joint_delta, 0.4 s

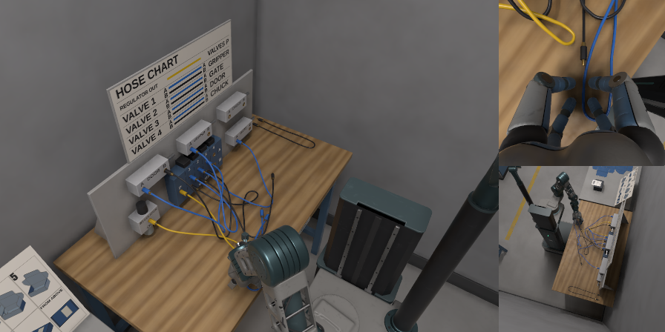R joints 9 107 18 139 12 -1 161, -1 -321 29, -37 -26 -89, 11 94 -32, 38, tips 0 -28 157, 29 0 158, 0 29 157, -29 0 157. Torso joints 580. Base. Camera 557 41 1146, -62 -39 -69, -54 84 1

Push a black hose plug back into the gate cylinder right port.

R510515403481501586452499t500499500i499500500m500500500r500500500 B500500500
